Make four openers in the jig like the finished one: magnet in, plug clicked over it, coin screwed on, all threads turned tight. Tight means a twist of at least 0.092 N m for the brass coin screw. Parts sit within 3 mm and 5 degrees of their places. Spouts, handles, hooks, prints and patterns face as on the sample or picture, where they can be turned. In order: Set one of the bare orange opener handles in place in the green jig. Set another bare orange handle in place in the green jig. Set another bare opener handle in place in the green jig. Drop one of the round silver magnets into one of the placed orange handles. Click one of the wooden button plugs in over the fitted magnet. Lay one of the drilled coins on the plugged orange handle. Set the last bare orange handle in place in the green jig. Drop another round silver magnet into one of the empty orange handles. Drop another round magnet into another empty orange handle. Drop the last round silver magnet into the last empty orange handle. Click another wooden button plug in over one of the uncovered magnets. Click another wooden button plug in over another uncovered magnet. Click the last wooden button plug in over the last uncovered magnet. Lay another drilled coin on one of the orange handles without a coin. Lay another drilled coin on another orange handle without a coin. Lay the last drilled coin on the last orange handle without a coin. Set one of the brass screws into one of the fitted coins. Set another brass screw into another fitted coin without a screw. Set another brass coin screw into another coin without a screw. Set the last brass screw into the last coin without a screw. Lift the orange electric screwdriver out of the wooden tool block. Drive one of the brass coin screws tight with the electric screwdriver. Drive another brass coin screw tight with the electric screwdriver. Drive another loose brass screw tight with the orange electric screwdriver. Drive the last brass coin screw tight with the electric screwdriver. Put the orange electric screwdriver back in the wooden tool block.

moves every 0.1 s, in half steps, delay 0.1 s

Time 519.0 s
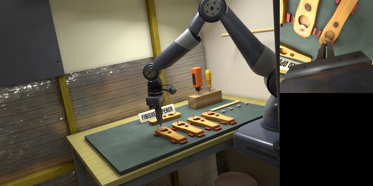C511 R511589524500600501470501405008e573478501

R502512501
R502510501
R502510499
R502512499
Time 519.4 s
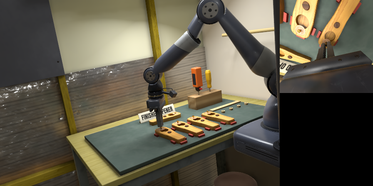C511 R511591524500600501470501405008e572479501

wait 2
R502504499
R502498499
R502496499
hold
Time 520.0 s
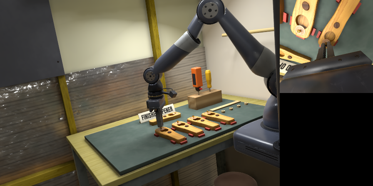C511 R511591523501600501470501405008e572479501

R502500499
R502504499
R502504499
R502500501
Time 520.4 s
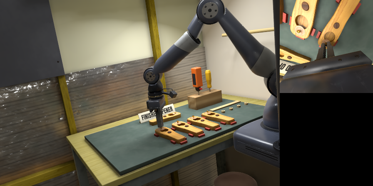C511 R511592523500600501470501405008e572479501

hold
hold
R502504501
R502508501
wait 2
R502502501
R502498501
R502496499
hold
R502500499
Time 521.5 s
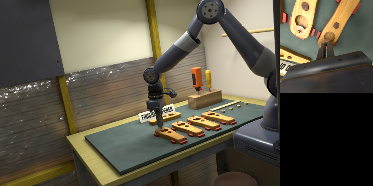C511 R511591523500600501470501405008e572479501

R502506499
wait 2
R502500501
R502496501
hold
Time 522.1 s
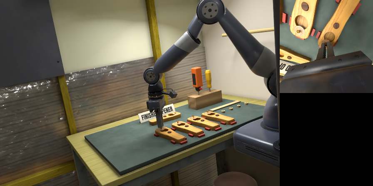C511 R511592523500600501470501405008e572479501

R501498502
R501502502
R501504502
R502504501
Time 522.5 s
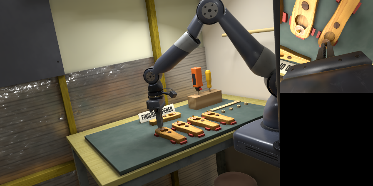C511 R511592523500600501470501404008e571479501

hold
hold
hold
R500500500
R502502501
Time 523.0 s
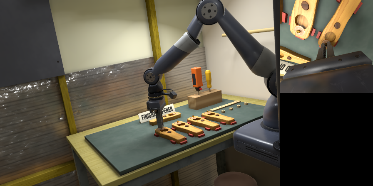C511 R511592523501600501470501405008e571479501

hold
hold
hold
R501500498500500500508
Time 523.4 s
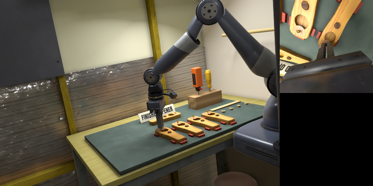C511 R511593524501600501470501404008e571480501

hold
R502500501
R504498501
hold
